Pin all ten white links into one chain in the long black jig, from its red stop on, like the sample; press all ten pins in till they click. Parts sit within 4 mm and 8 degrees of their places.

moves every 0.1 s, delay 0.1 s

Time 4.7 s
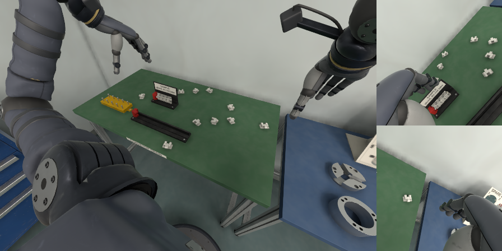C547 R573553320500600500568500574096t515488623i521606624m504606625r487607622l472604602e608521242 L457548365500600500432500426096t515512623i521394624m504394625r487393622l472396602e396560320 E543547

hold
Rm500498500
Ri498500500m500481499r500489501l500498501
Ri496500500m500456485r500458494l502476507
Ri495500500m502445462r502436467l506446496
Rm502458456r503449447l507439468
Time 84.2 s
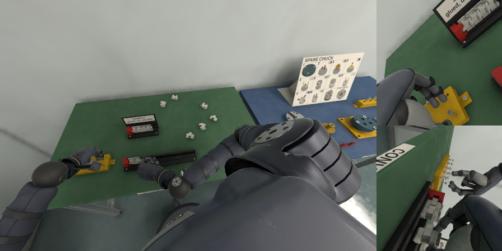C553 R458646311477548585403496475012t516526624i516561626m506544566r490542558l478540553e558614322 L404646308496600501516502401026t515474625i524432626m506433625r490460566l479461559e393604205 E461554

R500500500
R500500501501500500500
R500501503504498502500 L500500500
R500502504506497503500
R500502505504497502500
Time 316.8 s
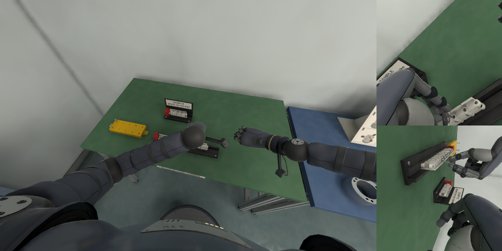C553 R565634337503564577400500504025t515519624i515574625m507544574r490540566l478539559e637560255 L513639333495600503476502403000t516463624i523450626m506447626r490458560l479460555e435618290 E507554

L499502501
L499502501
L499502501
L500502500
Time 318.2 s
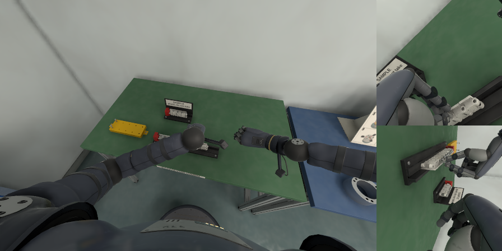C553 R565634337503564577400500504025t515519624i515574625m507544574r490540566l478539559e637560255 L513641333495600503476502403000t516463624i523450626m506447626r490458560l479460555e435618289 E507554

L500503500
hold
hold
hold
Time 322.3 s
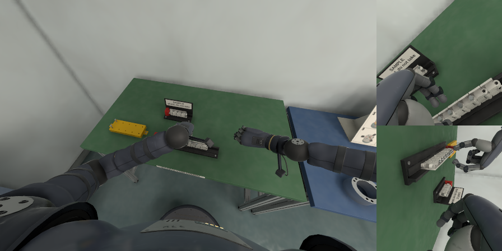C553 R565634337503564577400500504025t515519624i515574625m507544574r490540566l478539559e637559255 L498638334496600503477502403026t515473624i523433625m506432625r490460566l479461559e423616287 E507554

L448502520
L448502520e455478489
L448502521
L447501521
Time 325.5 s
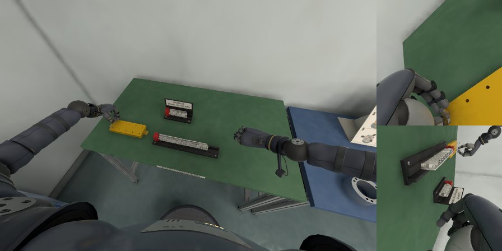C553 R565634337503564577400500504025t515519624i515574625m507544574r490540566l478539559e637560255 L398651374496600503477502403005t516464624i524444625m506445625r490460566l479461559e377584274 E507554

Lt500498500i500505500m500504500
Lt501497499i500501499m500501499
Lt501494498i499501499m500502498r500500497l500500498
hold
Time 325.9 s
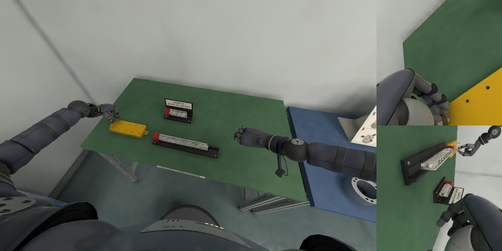C553 R565634337503564577400500504025t515519624i515574625m507544574r490540566l478539559e637560255 L399651374496600503477502403002t515463625i524446625m506447626r490460566l479461559e377584274 E507554

L500496500t500493498i499504499m500504499r500500497l500500497
L500492500r500500497
L500486500l501499498
L500482499
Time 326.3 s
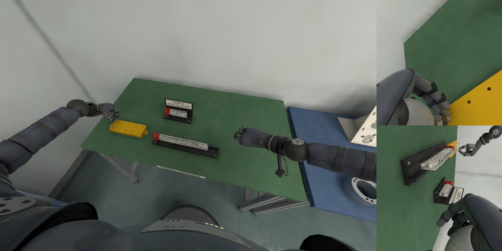C553 R565634337503564577400500504025t515519624i515574625m507544574r490540566l478539559e637560255 L399649374496600503477502403000t516462624i524446626m507448626r490460562l479461556e377584274 E507554

L500477500r500499498l500499498
L500476500
L500485500
L500495500
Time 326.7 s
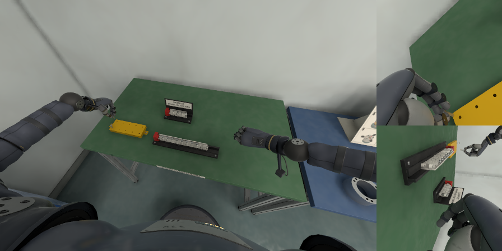C553 R565634337503564577400500504025t515519624i515574625m507544574r490540566l478539559e637560255 L398640374496600503477502403000t515462624i524446626m507448626r490459560l478459554e375580273 E507554

hold
hold
L506494497
L515488494
L530488490
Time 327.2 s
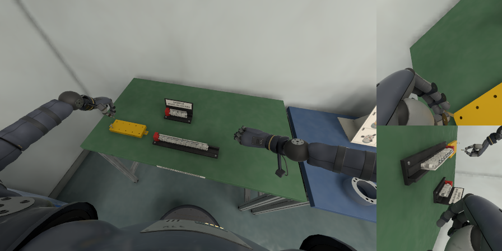C553 R565635337503564577400500504025t515519624i515574625m507544574r490540566l478539559e637560255 L400639373496600503477502403000t515462624i524446626m507448626r490459560l478459554e375579272 E507554

L544492485
L552495482
L554496482
L555497482
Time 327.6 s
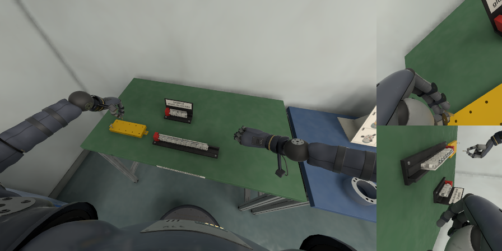C553 R565635337503564577400500504025t515519624i515574625m507544574r490540566l478539559e637560255 L416635368496600503477502403000t515462624i524446626m507448626r490459560l478459554e375580272 E507554

L555498482
L555498482500501500500
L555499482
L555500482e524523517
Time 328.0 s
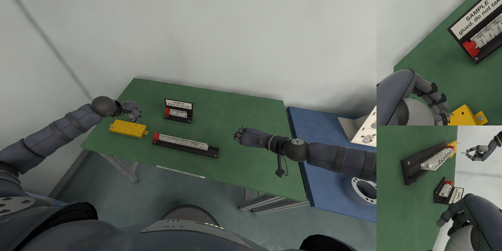C553 R565634337503564577400500504025t515519624i515574625m507544574r490540566l478539559e637560255 L440634360496600503477502403000t515462624i524446626m507448626r490459560l478459554e381588276 E507554

L554500482
L554499482
L555499482
L555499482
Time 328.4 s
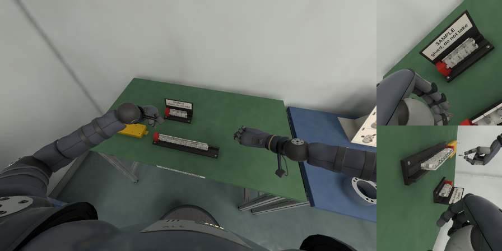C553 R565634337503564577400500504025t515519624i515574625m507544574r490540566l478539559e637559255 L463634352496600503477502403000t515462624i524446626m507448626r490459560l478459554e392599283 E507554

L554500482
L554500481
L555499481e547515516
L555499482e548512515
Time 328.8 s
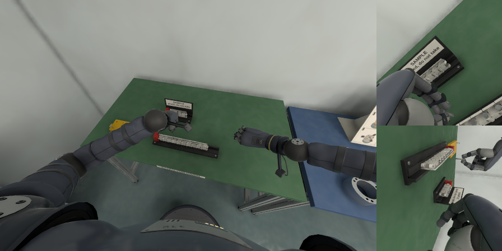C553 R565634337503564577400500504025t515519624i515574625m507544574r490540566l478539559e637559255 L487633344496600503476502403000t515462624i524446626m507448626r490459560l478459554e411609290 E507554

L553499483e549511512
L549499483e546509508
L543499485e541505505
L531500489
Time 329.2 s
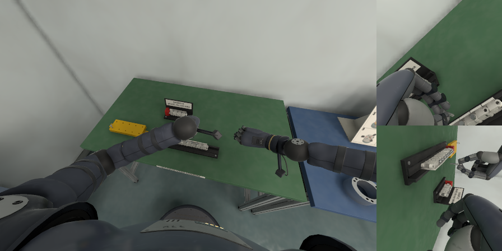C553 R564634337503564577400500504025t515519624i515574625m507544574r490540566l478539559e637559255 L509633337496600503476502403000t515462624i524446626m507448626r490459560l478459554e431613295 E507554

L519501493
L509501497
hold
hold
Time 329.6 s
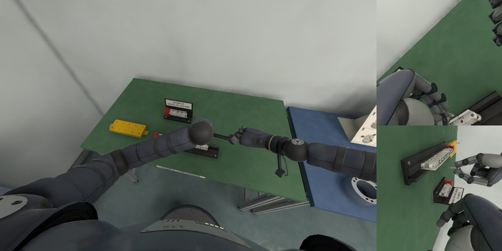C553 R565635337503564577400500504025t515519624i515574625m507544574r490540566l478539559e637560255 L519633333496600503476502403000t515462624i524446626m507448626r490459560l478459554e440614296 E507554

L499500500501500500500m499504498r500499499
hold
hold
L500504497
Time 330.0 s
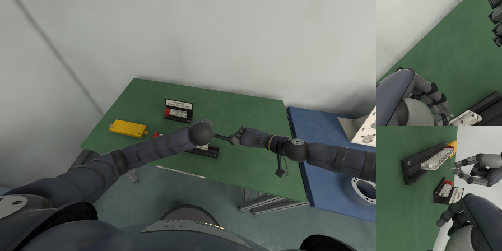C553 R565635337503564577400500504025t515519624i515574625m507544574r490540566l478539559e637560255 L519633333496600504476503403000t515462624i524446626m506448625r490459559l478459554e440614296 E507554

L500508495
L499509494
L499508496
L499508498
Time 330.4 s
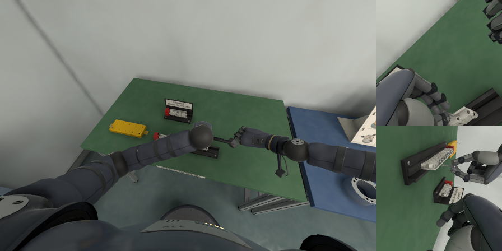C553 R565635337503564577400500504025t515519624i515574625m507544574r490540566l478539559e637560255 L519636332496600504476503403000t515462624i524446626m506449625r490458559l478459554e440615294 E507554

L499507499
L499505500
L499503500
L499502500
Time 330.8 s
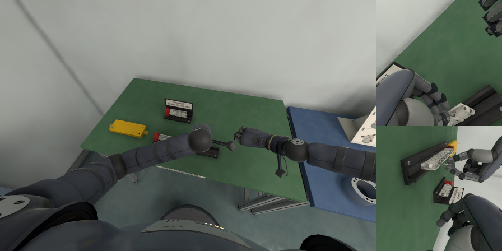C553 R565635337503564577400500504025t515519624i515574625m507544574r490540566l478539559e637560255 L519639331496600504476503403000t515462624i524446626m506449625r490458559l478459554e439616293 E507554

L499502501
L500502501
L500502501
L500502500
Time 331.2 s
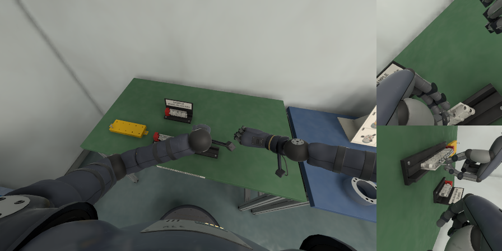C553 R565635337503564577400500504025t515519624i515574625m507544574r490540566l478539559e637560255 L519640332496600504476503403000t515462624i524446626m506449625r490458559l478459554e438617293 E507554

L500502500
L500502499
L500502499
hold
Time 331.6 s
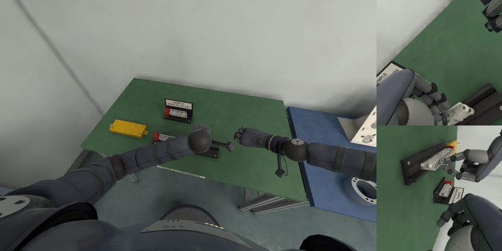C553 R565635337503564577400500504025t515519624i515574625m507544574r490540566l478539559e637560255 L519641332496600504476503403000t515462624i524446626m506449625r490458559l478459554e438617292 E507554

hold
hold
L500501501
L500502501
L499502500m500502499
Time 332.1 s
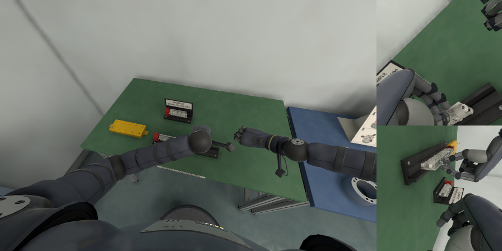C553 R565635337503564577400500504025t515519624i515574625m507544574r490540566l478539559e637560255 L519642332496600504476503403000t515462624i524446626m506449625r490458559l478459554e438617292 E507554

L499502500
hold
L500501500
hold
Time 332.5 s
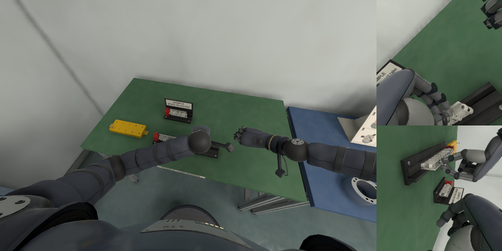C553 R565635337503564577400500504025t515519624i515574625m507544574r490540566l478539559e637560255 L518642332496600504476503403000t515462624i524446626m506449625r490458559l478459554e438617292 E507554

hold
Lt500496499i499503499m500501499
L500501500t500499500i500501500m500501500
Lt500501500i500499500m500499500
Lt500502500i500498500m500498500
